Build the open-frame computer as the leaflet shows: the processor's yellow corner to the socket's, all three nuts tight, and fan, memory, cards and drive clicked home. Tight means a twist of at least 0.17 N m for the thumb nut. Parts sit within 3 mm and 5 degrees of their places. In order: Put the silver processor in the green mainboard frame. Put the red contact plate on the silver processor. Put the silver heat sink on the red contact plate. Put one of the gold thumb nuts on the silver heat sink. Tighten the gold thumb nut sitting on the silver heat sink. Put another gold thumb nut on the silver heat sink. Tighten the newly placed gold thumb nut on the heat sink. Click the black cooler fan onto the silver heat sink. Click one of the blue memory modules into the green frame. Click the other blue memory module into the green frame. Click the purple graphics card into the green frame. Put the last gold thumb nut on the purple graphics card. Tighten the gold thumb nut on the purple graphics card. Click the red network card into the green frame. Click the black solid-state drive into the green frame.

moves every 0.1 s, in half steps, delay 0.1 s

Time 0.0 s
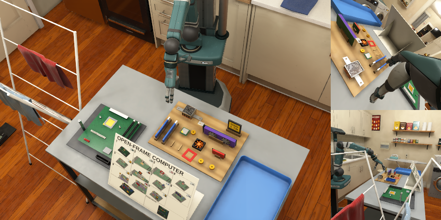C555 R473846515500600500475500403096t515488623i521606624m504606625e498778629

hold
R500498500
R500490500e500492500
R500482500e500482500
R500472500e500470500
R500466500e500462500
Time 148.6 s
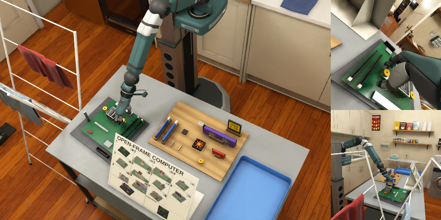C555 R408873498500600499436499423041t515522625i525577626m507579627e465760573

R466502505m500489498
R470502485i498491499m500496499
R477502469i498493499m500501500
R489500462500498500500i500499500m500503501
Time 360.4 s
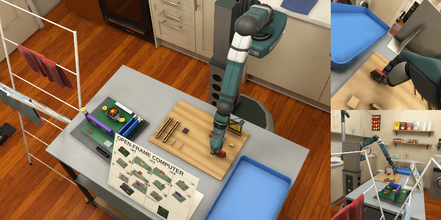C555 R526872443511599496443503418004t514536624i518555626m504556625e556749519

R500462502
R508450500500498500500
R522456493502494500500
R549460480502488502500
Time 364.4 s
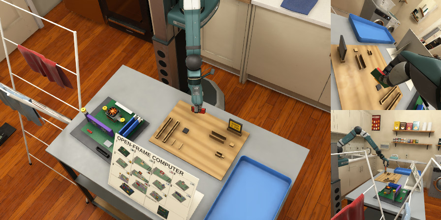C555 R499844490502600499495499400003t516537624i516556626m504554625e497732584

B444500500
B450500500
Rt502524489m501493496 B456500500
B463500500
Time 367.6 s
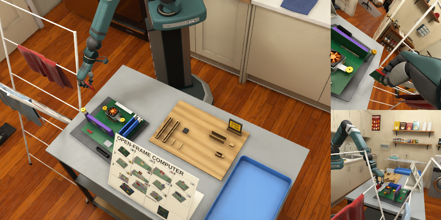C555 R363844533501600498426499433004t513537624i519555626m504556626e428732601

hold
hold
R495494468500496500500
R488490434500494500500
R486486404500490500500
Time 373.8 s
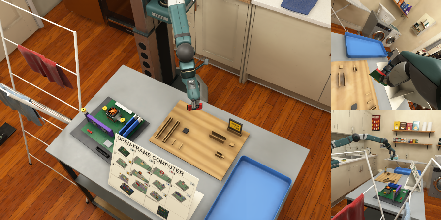C555 R501809467502600495511495401004t514536624i519555626m505556625e483754586

B524500499
B534500500
B532500501
B519500501
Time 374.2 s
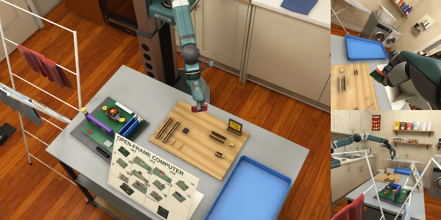C555 R510809461502600495511495401004t514536624i519555626m505556625e492755580

B506500496
B500500486
R498498502 B502500473
R502502498 B505500460
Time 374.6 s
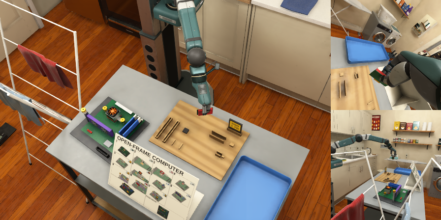C555 R505808459502600495507495400004t514536624i519555626m505556625e490755578

R500502498 B507499450
B508499441
B509499433
R500500500 B510499427
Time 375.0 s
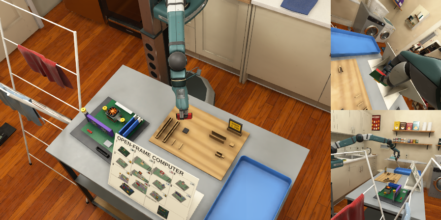C555 R479809454501600495494495400004t514536624i519555626m505556625e479754574

B511499422
B511499418
R498500501 B511499417
B511499417
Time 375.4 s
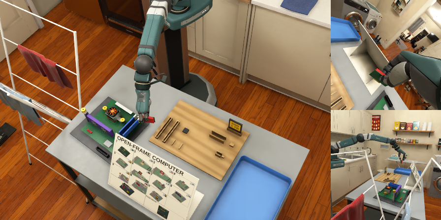C555 R436809455500600495472495404004t514536624i519555626m505556625e462754572

R498500501500500500500m500491495 B511499420
R500500500 B510499425
Rt505523491m500491496 B509499431
B508499438
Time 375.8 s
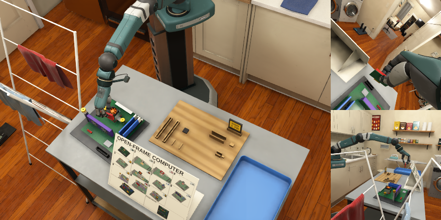C555 R389809467499600495449495414004t514536624i519555626m504556625e446755573

R500498500 B507499446
R502498499 B506499457
B504499469
R503498500 B503500480
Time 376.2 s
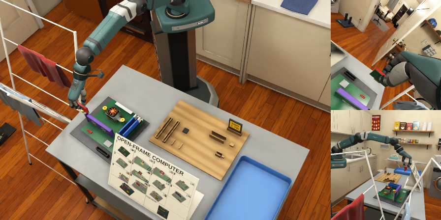C555 R368809476498600495439495421004t515536624i519555626m504555625e436755575

hold
R503500500
hold
Rt504524490m500493496
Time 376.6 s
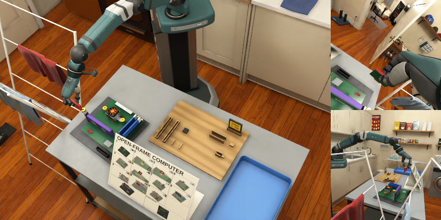C555 R365809478498600495437495422004t515536624i519555626m504555625e436754575

hold
hold
R499528501t503524490m501494497
R496560504
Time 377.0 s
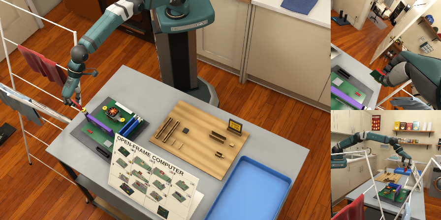C555 R365809478498600495437495422004t515536624i519555626m503555625e436755575

R493588504500502500500
R492596506
R493602507
R493604507500502500500
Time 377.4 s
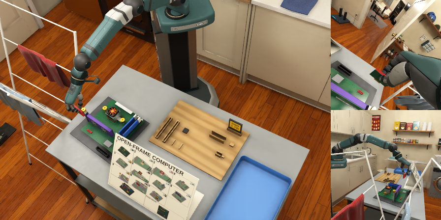C555 R363827480498600495436495423004t514536624i519555626m503555625e434759574

R492602506
R492602506
R494600506500502500500
R494596506
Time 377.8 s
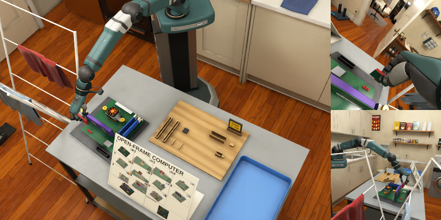C555 R362848481498600496436495424004t514536624i519555626m503555625e431769572

R494578506
R494560506
R497532503
R499512501
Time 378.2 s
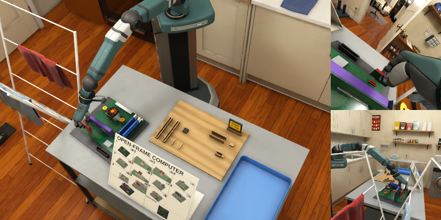C555 R361863482498600496435496424004t514536624i519555626m503555625e429777571

hold
hold
hold
R504470498
R508438494
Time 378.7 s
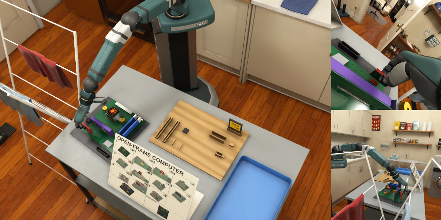C555 R361862482498600496435496424004t514536624i519555626m503555625e429776571

R511408491500500497500
R514402494
R514394491
R514394491501498499500
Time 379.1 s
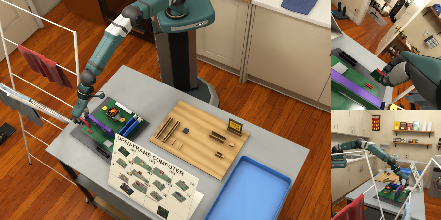C555 R363846480499600495435496424004t514536624i519555626m503555625e432764573

R514396491
R513402493
R511418494501500499500
R510438496t502523490
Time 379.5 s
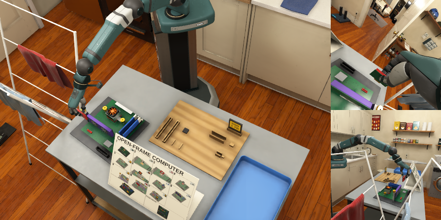C555 R366823479500600496436497423004t514536624i519555626m503555625e435757574

R506464497
R501488499500500500500
hold
R500500500
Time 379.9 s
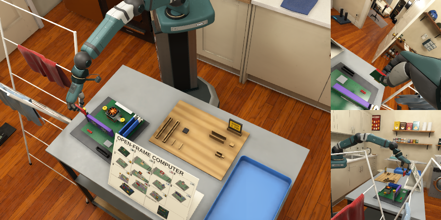C555 R367819478501600496436497423004t513536624i519555626m503556625e436756575

hold
hold
hold
R501500499
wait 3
R518516487500498500500
R536534471500494500500
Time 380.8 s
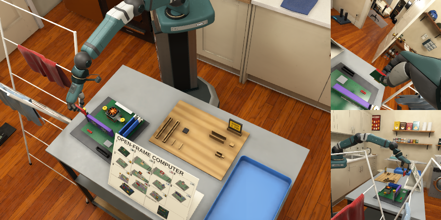C555 R367819478501600496436497423004t513536624i519555626m503556625e436756574

R551552458500490500500
R558558453500488500500
R563562452500488500500
R565562452499488501500
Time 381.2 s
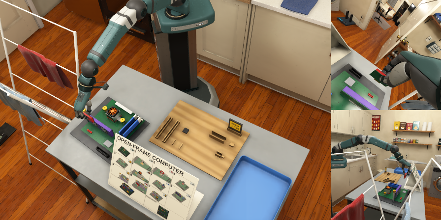C555 R377829470501600496441498419004t513536624i519555626m503556625e439762569

R568562452499488501500
R568560455500488500500
R567560459500488500500
R564556462500490500500
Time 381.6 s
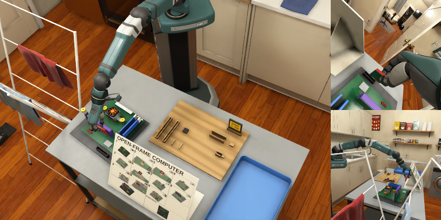C555 R391842460501600496449497414004t513536624i519555626m503556625e444769563

R553546468497492500500
R542534474499494501500
R524520487500496500500
R510506496
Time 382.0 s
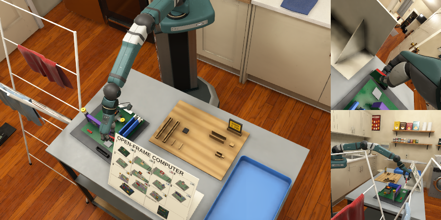C555 R401851454501600496454497411004t513536624i519555626m503556625e447774560

R503500500
hold
B500500499
B498500490
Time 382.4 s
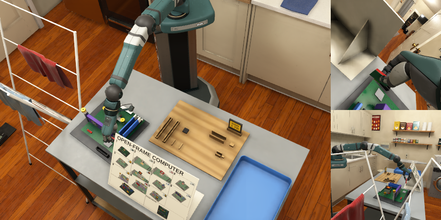C555 R401851454501600496454497411004t513536624i519555626m503556625e447774560

B495500473
R494498503 B492500453
B489501440
B488501434
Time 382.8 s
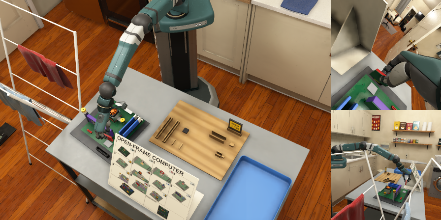C555 R383851464501600496446497416004t513536624i519555626m503556625e436774567

R500500500 B488501436
B490501446
B493500461
R503500499 B497500481
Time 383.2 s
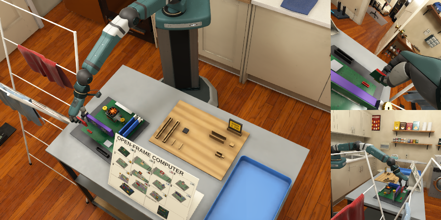C555 R352851488500600496433497426004t513536624i519555626m503556625e423775579

R505500498
R505500496
hold
hold
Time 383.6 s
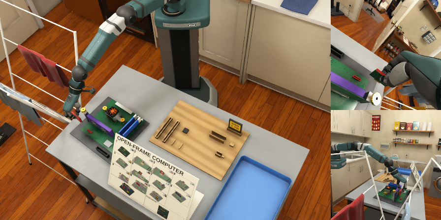C555 R350851490500600496431497427004t513536624i519555626m503556625e423774580

hold
hold
R515516490500498500500
R527532478500494500500
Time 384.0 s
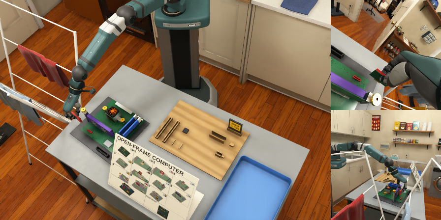C555 R350852490500600496431497427004t513536624i519555626m503556625e423775579

R539546469500492500500
R541546465500492500500
R538544470500492500500
R530532477
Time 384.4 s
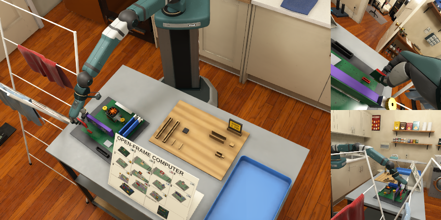C555 R359862483500600496436497423004t513536624i519555626m503556625e426781576

R518518487
hold
hold
hold
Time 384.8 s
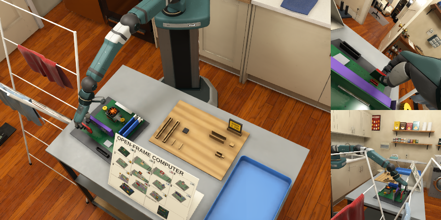C555 R361864482500600496436497423004t513536624i519555626m503556625e426783575

R500508500
R502518501
R502522501497500501500
R500518500
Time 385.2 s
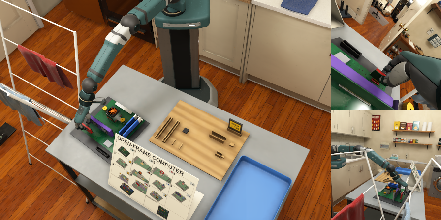C555 R361867482500600495436496423004t513536624i519555626m503556625e426784575

R500510500500500500500
hold
hold
R500512500t504527489i500478489m501492496
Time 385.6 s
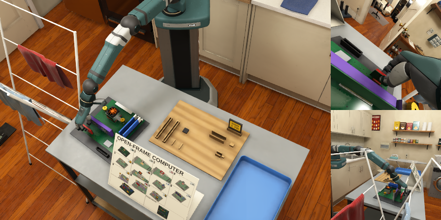C555 R361868482500600495436496423004t513536624i519555626m503556625e426785575

R500526500t505531486i500475487m501490496
R500536500m501490495
R502546501t505532485i498477488
R502548501t506533483i498477488m502488494
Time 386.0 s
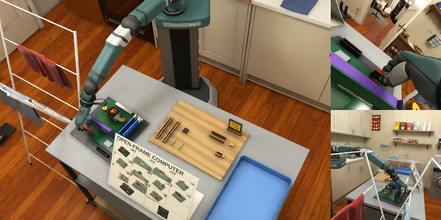C555 R360869481499600494436495423003t514536624i521554625m503555624e426788575

R504542502
R504532502
R504520502
R504510502
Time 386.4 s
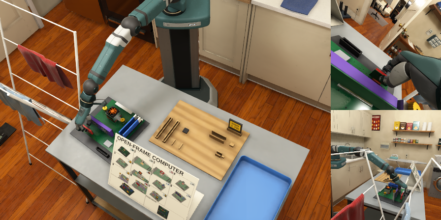C555 R360869482499600494436495423003t515536623i521554625m506555625e426787575

R504500500
R504498500
hold
hold
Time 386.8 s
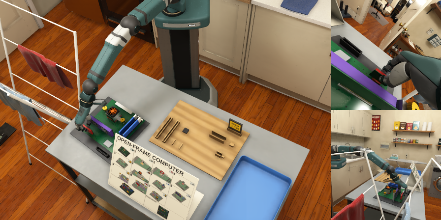C555 R360869482500600495436496423003t515536623i522554625m506555625e426786575

R503496499
R503492499
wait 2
R503496499
R503500499t503526489i498482491m499491495
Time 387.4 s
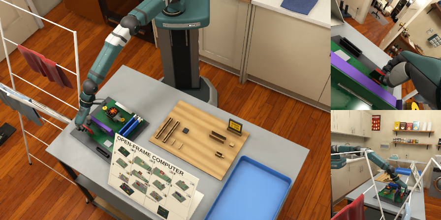C555 R360869482500600495436497423003t515536623i522554625m506555625e426786575

Rt501509498i499494498m500497499
Rt500499500i500501500m500501500
Rt500497500i500503500m501503500
Rt500495500i500505500m501505500
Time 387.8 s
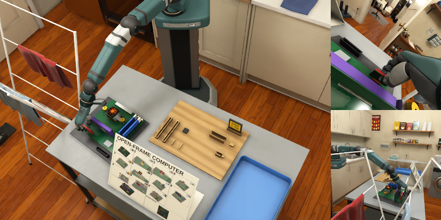C555 R361869482500600495436496423007t514534624i522556626m505557626e426786575

Rt501492500i500511499m500509500
Rt501495501i499509500m499507500
R500500500i499505500
R500496500m499501500
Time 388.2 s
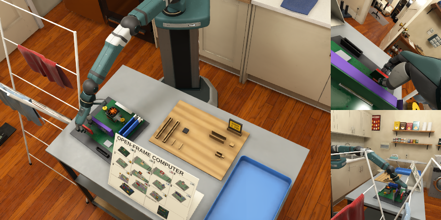C555 R361869482500600495436496423023t515528624i521566625m505565625e426786575

R500478500t500501500i500499500m499500500
R500458500
R502440501
R507438508
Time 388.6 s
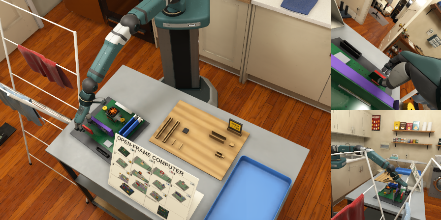C555 R361863482500600495436496423022t515528625i521565625m504566625e427780575

R525454534
R547474566
R562488585503498499500
R565496591
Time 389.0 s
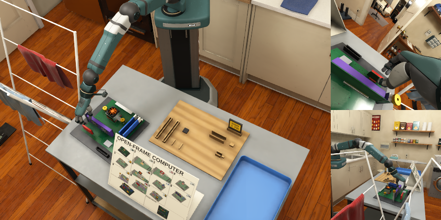C555 R369855493500600495437496423022t515528625i521565625m504566625e430758580

R566502589
R564504588503498499500
R563502590504498500500
R563502590
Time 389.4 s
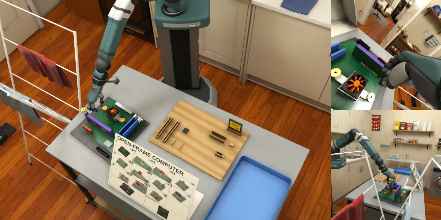C555 R380855508499600496437497422022t515528625i521565625m504566625e436742588

R566502589
R564502588504498497500
R564500588505498498500
R564500588
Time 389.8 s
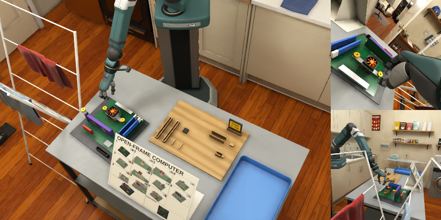C555 R393855527499600498438498422022t515528625i521565625m504566625e442731596

R562502587
R558502583503498499500
R549502569
R540500553503498499500
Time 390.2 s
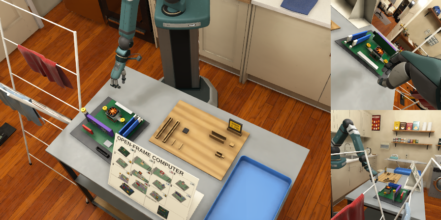C555 R406855544499600499439499421022t515528625i521565625m504566625e447724603

R523500530
hold
hold
hold
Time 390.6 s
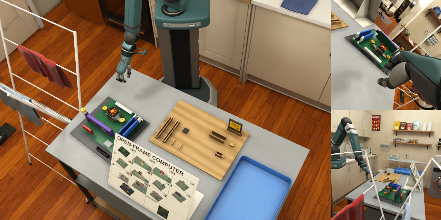C555 R410855550499600500439499421022t515528625i521565625m504566625e448723604

hold
hold
B500500505
B500500513
